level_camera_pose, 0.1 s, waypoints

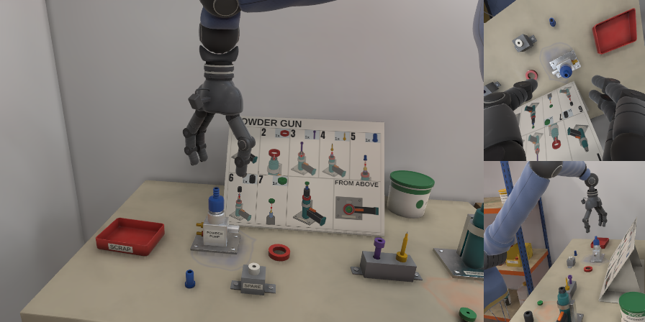R -44 254 688, 0 100 1, -80 -1 60, 99, tips 0 -62 177, 15 60 178, -15 60 178. Base. Camera 468, 1 35 94, 100 -3 0
R489563422500600501420499560099t500500500i500500500m500500500 B500500500

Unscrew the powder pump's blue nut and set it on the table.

R489563422500600501420500559099
